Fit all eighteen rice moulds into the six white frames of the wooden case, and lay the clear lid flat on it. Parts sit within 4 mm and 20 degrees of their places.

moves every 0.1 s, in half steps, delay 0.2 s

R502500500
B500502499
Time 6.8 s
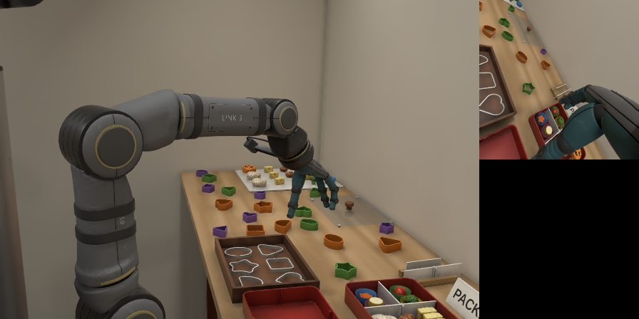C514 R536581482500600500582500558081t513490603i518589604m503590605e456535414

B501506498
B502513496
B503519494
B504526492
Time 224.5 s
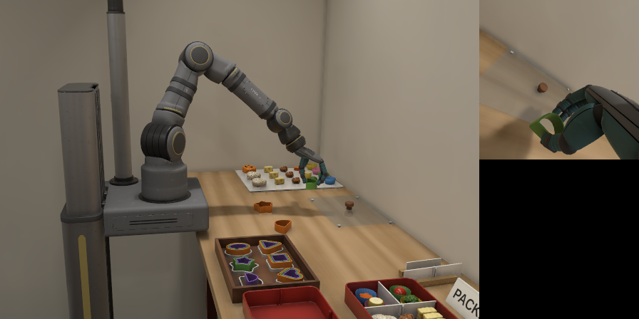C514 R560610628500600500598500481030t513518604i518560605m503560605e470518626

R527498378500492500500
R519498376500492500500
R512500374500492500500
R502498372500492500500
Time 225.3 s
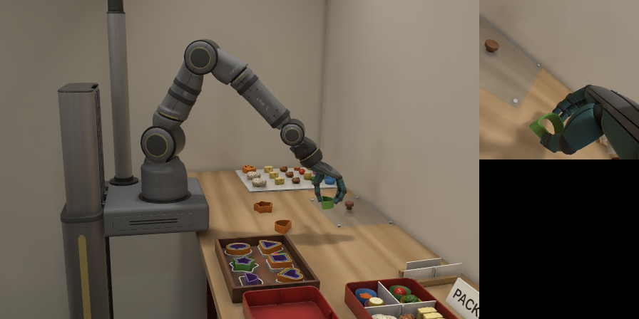C514 R564610583499600500600501493030t513518604i518560605m503560605e477514592

R453500383500494500500
R445498387500494500500
R435498393500492500500
R427498397500492500500
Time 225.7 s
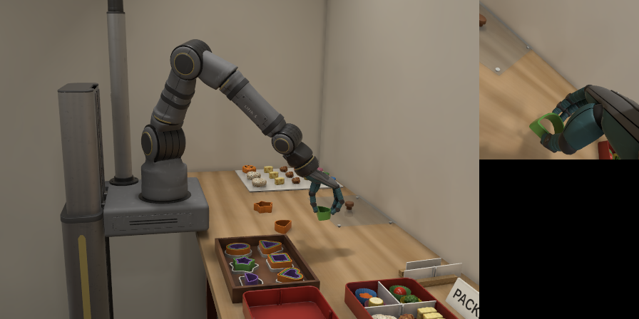C514 R555610559499600500600501498030t513518604i518560605m503560605e469516572

R421500403500492500500
R415500409500492500500
R409502417500492500500
R405502419500490500500
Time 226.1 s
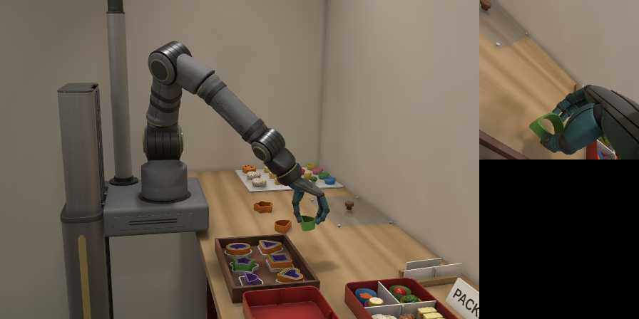C514 R541610542500600500600500504030t513518604i518560605m503560605e456518563

R403500421500490500500
R409500417500490500500
R415502415500490502500
R425512407500490502500
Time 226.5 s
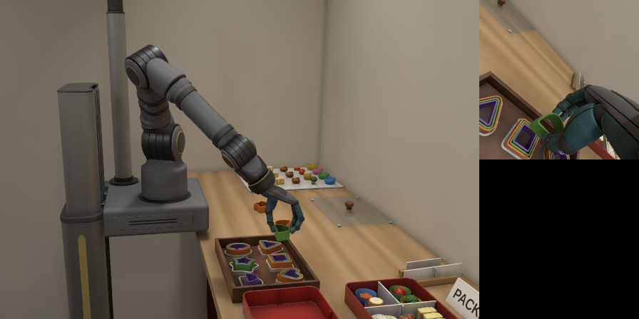C514 R523610527500600500599500510030t513518604i518560605m503560605e443520558

R437524405500490502500e469548452
R455542421500492500500
R471552444500494500500
R486548472
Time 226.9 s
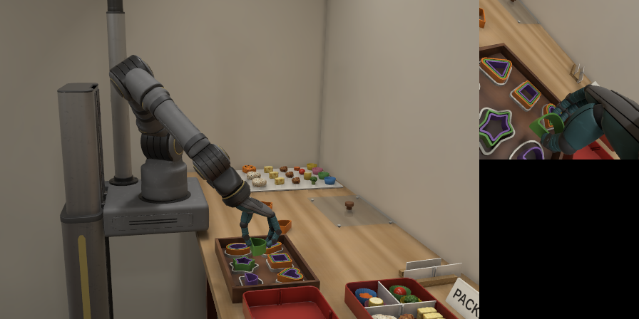C514 R511613512500600500599500516030t513518604i518560605m503560605e438525553

R496534488
R500518498
hold
hold
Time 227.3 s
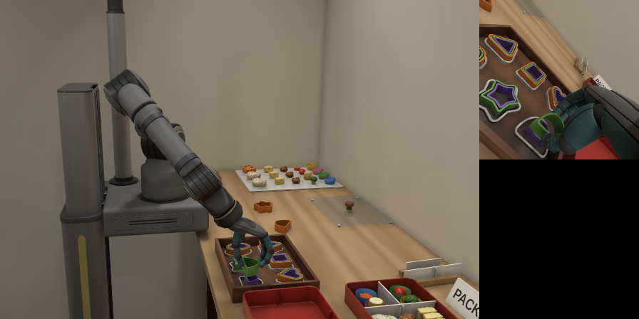C514 R508621506500600500598500518030t513518604i518560605m503560605e436533546

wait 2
R502500500
R502502500t500506499m501498499
R504506500496498498500
R504510500
R504512502
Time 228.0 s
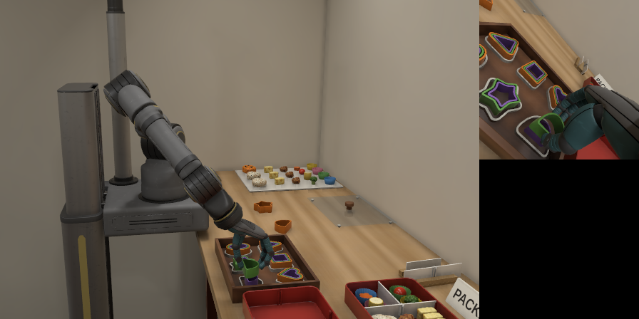C514 R508622506500600500598500518030t513518604i518560605m503560605e436534546

R502512502
R502512502
R502512500
R502512500
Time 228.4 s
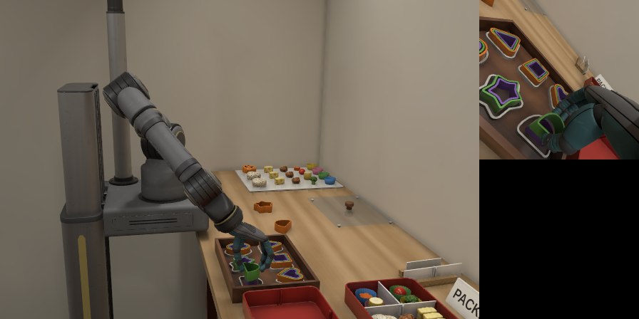C514 R509624506501600499598499518030t513518604i518560605m504560605e436535545

R502512500
R502512502
R500514502
R500514502
